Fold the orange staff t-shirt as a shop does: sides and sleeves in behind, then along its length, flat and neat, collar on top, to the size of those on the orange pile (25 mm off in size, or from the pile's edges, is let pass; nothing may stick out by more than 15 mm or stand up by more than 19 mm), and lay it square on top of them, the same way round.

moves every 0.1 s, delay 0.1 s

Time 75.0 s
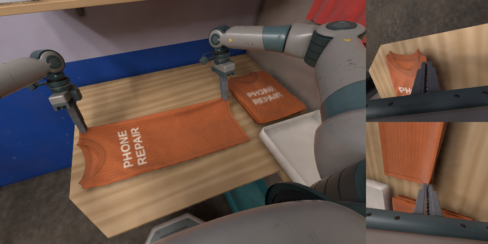C552 R552634389521593470473536589003e600552354 L403634342510593466472536589003e366560286 E480552

R492518519497500499500 L493518519497501499500
R493517517497500499500 L493517517497501500500
R494515515497500498500 L494515516497500500500
R495514513497499498500 L494514514497500500500
R495512511497499498500 L495512511497500499500
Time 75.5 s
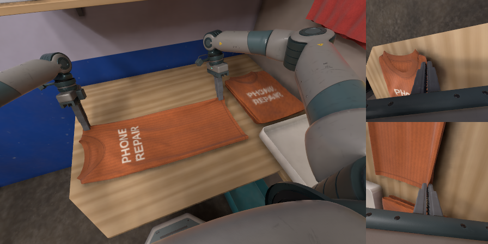C552 R549641396523591465474540588003e589557357 L400641350512591461473540587003e375564293 E480552

R496510509497500499500 L496511509497500499500
R497507507 L497508507497500499500
R498506505498500499500 L497506505
hold
R499501501
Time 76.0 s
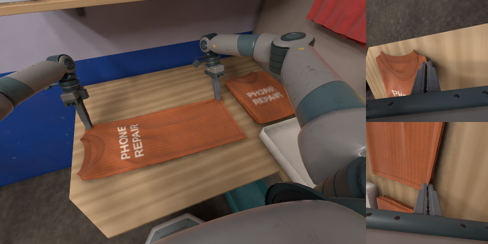C552 R548646400524589461474544586003e580561359 L398646354513589457474545586003e383567299 E480552

L500500499
hold
hold
hold
R500499500500500500519 L500499499500500500519
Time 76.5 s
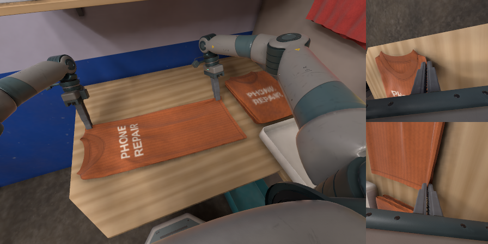C552 R547646401525589461474545585003e578561360 L398646355513589457474545585003e383568300 E480552

R499499501
R499499502
R498498502 L500499499
R498497504501500500500 L499498501
R497495506502500501500 L498496504501500500500
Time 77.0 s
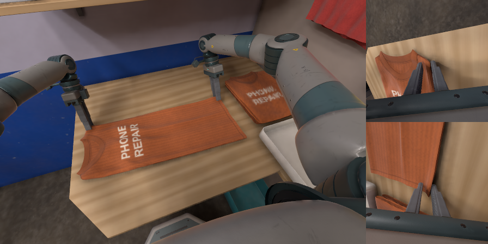C552 R547646402525589461474545585022e577562360 L398646355513589457474545585022e384568300 E480552

R497493509503499501500 L497493508503500501500
R496491511505499502500 L496491511505500501500
R495487513507499502500 L496488513507500502500
R495484514509500503500 L495485513509500503500
R496481513510500503500 L496482512510500503500
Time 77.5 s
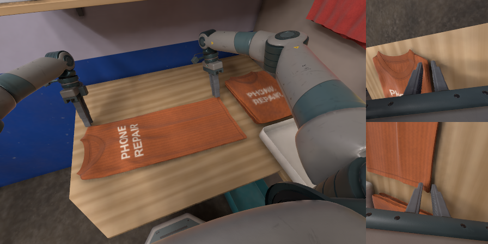C552 R546644406523591466472540587022e576560360 L397644359512591461473540587022e384566300 E480552

R497480510511500503500 L497480510511500503500e485483491
R497477506511500503500 L500478506511500503500
R496476501510500503500 L501475503511500503500
R495474498510500503500 L504475501510500503500
R493474495509500503500 L504474500509500502500
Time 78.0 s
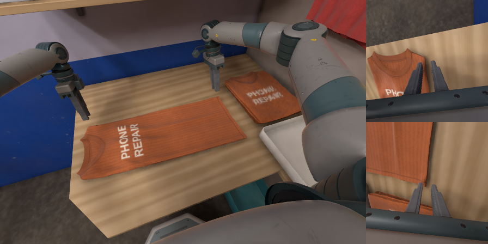C552 R544636409520596479471526592022e584554359 L396636362507596475472527592022e377560296 E480552

R493478495507500503500 L505478499507500502500
R494482495505500502500 L504482499505500501500
R496489496503500501500 L503488499
L502493499502500500500
hold
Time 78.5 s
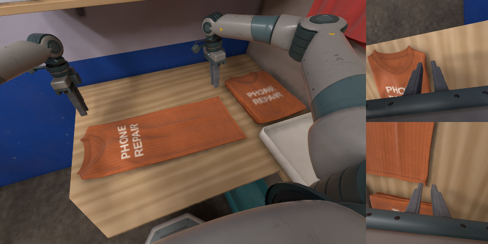C552 R542629408517598487470518594022e590549357 L398629363505598482471518594022e372555292 E480552

hold
R500498498 L500499498
hold
R500498498500500500540 L500499498500499500540
R497498498501499501540 L502499497500498500540
R494498497501497501534 L505499494501496500528
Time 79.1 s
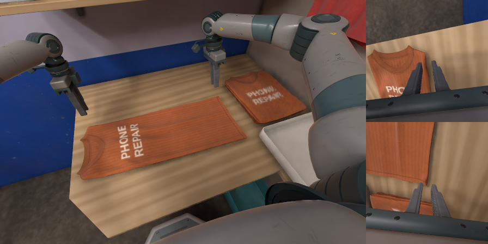C552 R542629408517598487470518594034e591549357 L398628362505598483471518594040e371555291 E480552

R491498495501494501500 L508499491502494500500
R487497492502491501500 L511498488503491500500
R483497490502489501500 L515498484503489500500
R480497489503486502500 L520498482504486500500
R476497487503484502500 L525498479504484500500e487499486
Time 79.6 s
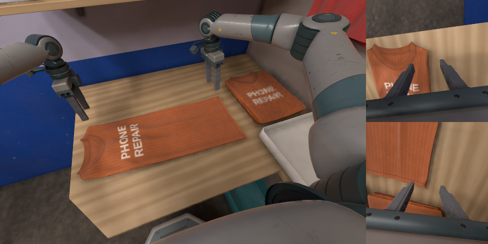C552 R539628406516598490463516592068e591548357 L401628360506599486463515592068e368555288 E480552

R473497485504482502500 L529498477505481500500
R470497483504480503500 L533497475505480500500
R469497482504479503500e493495502 L535498475506479499500
R469497482504479503500e491497503 L537498475506479499500
R468497482504479503500e490496503 L538498476506478499500
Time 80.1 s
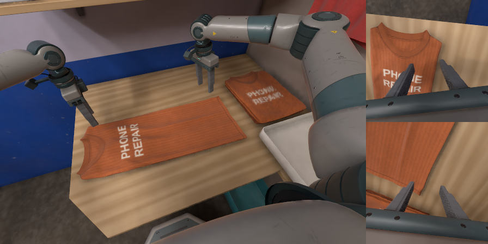C552 R529627401515599498442510581068e590547357 L412628352508600494442509581068e363554282 E480552

R468498482504479503500 L539498476505478499500
R468498481504479503500 L540498477505478499500
R468499481504479503500 L541499478505479500500
R468499480504479503500 L542499478506479500500
R468499480503479502500 L543499479506479500500
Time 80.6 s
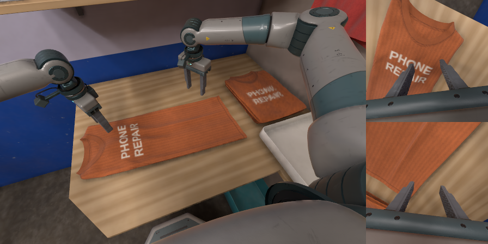C552 R517626395511599508422504562068e588545358 L427627343508600505421503562068e361555280 E480552

R468499480503479502500 L544499479506478499500e511502513
R467500478502479501500 L546499479505478499500
R465501477502478501500 L549500478505478499500
R465502475501478500500 L553501477504478499500
R465502474501478500500 L557502477505478499500
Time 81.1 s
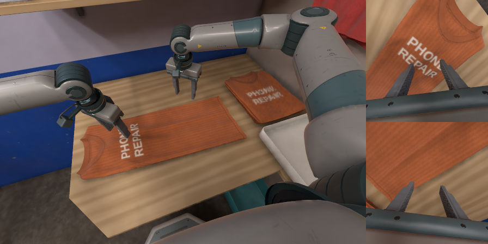C552 R504627387505599514407500538068e583546360 L443627336505599514407499537068e366556286 E480552

R465503474501478500500 L560503478505478499500
R465504474501478500500 L561505479505478499500
R465506475501478500500 L561506480505479499500
R466507476501478500500 L559508483505479499500
R468508478501479500500 L555509487505479499500
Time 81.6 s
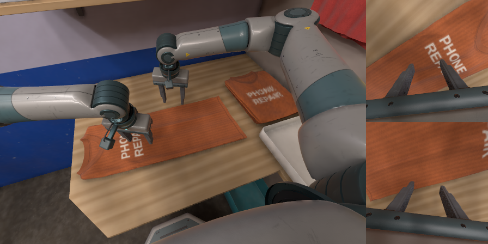C552 R491629378501599516400500509068e573547361 L465629328500598521400498509068e382561300 E480552

R470509480501479500500 L550510491504479499500e558517529
R474511484501481500500 L542511496504480499500
R478512487501483500500 L533512500504482499500
R483516491501486500500 L524516502503486499500
R487519493501488500500 L517520503503489500500
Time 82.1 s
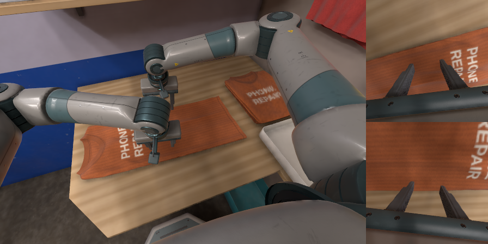C552 R480633371497599517401500483068e565549362 L484633325494596526402499482068e403567311 E480552

R490520495500491501500 L512520503502492500500
R492518496500494501500 L508519501502494500500
R495512497 L505512501
R497506498500498500500
hold
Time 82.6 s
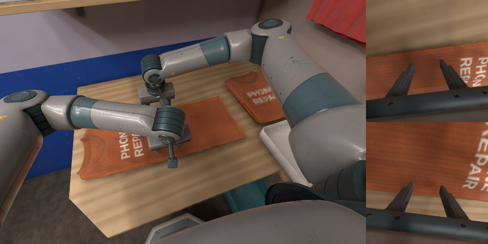C552 R476640369495598517404500471068e562554362 L489640326491596528404500471068e411574312 E480552

hold
hold
hold
R500501499 L499501499
R500504499 L499504499
R500508499 L499508498
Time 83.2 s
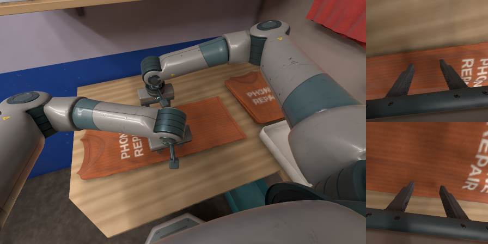C552 R475641369495599516405500470068e562554362 L489641327491596528405500470068e411574313 E480552

R500511499 L499511499
R500513498 L499513499
R501514498501500500500 L499514499
R501514498 L500514498
R501514499 L500513498
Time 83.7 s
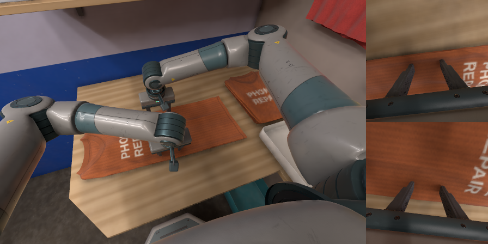C552 R476645369495598517404500470068e561557362 L489646327491596528405500470068e411577312 E480552

R500511499 L500511499
R500508499 L499508499
R500506499 L499507499
R500505499 L499505499
R500504499 L499504499
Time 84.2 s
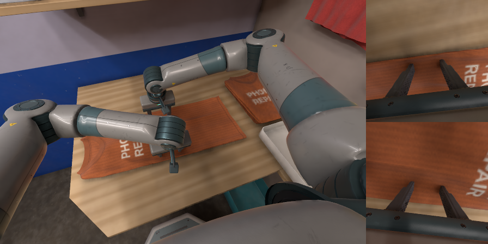C552 R476649370494598517405500470068e561559363 L489648327491595528405500470068e411579312 E480552

R500503499 L499503499
hold
R500502499 L500502499
hold
hold
R500502499500500500490 L500502499500499500490
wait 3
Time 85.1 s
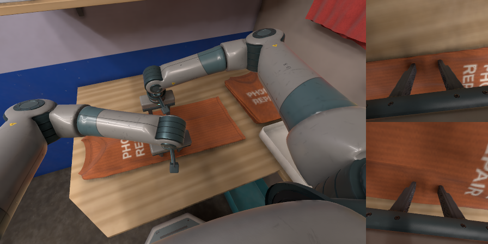C552 R476648369495598517405500470059e561559362 L489648327491596528405500470058e411579312 E480552

R500502499500500500490 L499502499499500500490
R500502499500500500490 L499503499499500500490
R500502499500500500492 L499502499500500500492
L499502499500500500500
R500501499500500500490 L499502499500500500491
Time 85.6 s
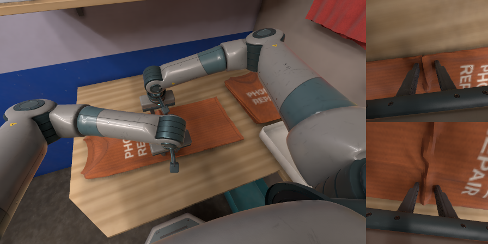C552 R476648369495598517405500470041e561559362 L489648327491596528405500470041e411579312 E480552

R500502499500500500490 L499503499
R500502499500500500492 L500503499500500500491
hold
hold
hold
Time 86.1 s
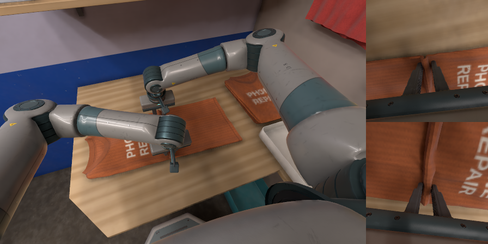C552 R476648369495598517405500470024e561559362 L489648327491596528405500470024e411579311 E480552

R500502499500500500490 L499502498500500500492
R500502499500500500490
R500502500500500500494 L499503498499500500492
hold
L500503499
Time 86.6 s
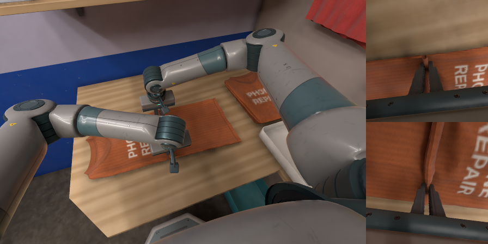C552 R476648369495598517405500470010e561559362 L489648327491596528405500470010e411579311 E480552

hold
R500502499500500500495 L500502499500500500495
R500502499500500500495 L500503499500500500495
R500502499
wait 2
L499502499
hold
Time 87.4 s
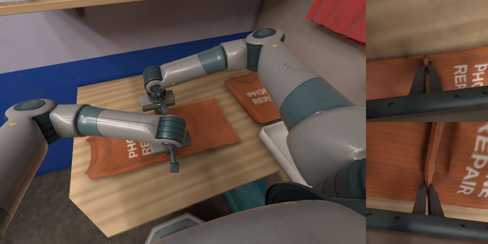C552 R476648369495598517405500470006e561559362 L489648327491596528405500470008e411579312 E480552

L499503499
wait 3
L500502499
R499497499 L499498498
R498491498 L498492498
R497483498 L496483497
R495474497 L495476497
R495469497 L495470497
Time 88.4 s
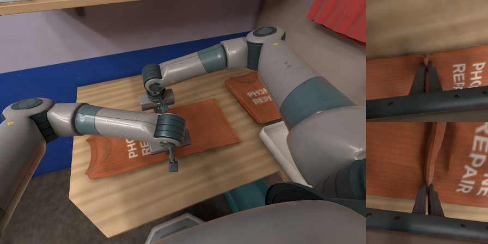C552 R475646369494598517405500470006e561558362 L488645326491596528405500470007e411578311 E480552

R495468496 L495468497
R495468497 L495468497e493478503
R494468497 L494468497e493469504
R495472498 L495472497e495465505
R496477498 L496478497e494468504
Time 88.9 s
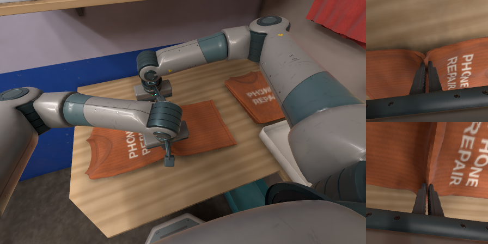C552 R473634368494598517405500470006e560552362 L486634326491596528405500470007e409571312 E480552

R497486498 L498486497e496477503
hold
L499496499
hold
hold
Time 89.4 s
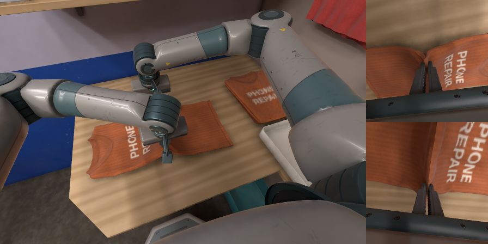C552 R472629368495598517405500470006e559548362 L486629325491596528405500470007e408562314 E480552

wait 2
R499494498 L498495498
R497488498 L497490498500501500500
R494479497 L494482497
R492472496 L492474497
R490466495 L490467496
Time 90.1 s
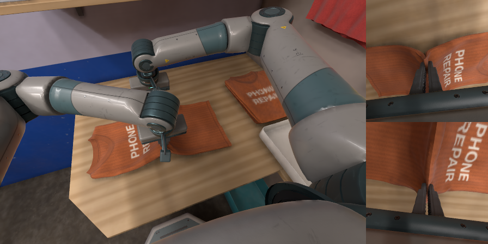C552 R471626368494598517405500470006e559547362 L485626325491596528405500470007e407560314 E480552

R489462496 L489463495e487465497
R489460496e492484499 L489460496e487453496
R489460496e488476498 L489459496e487452494
R489460495 L489459496e486458493
R489459495 L490459495
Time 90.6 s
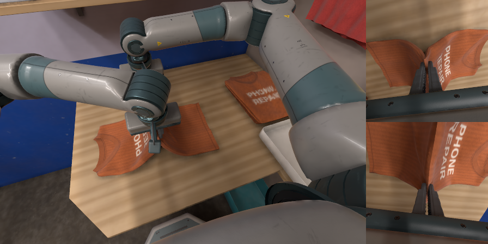C552 R468612367495598517405500470006e556540362 L481612324491596528404500471007e403547313 E480552

R489459495 L490460495
R490459496 L490459496
R490459496 L490459496
R490458496 L490459496
R490458495 L489459496e488469488
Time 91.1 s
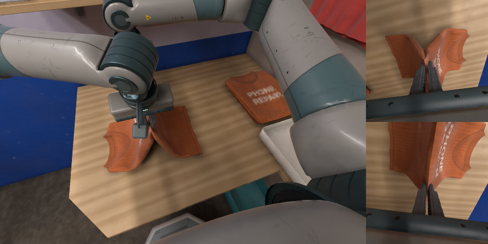C552 R464597365495598517405500470006e552530361 L477597323491596528404500471007e399534310 E480552

R489458496 L489459496e486456483
R490458495 L490459496e487456482
R490458496 L491458496
R492458496 L492458496
R494458497500500500500 L494458497
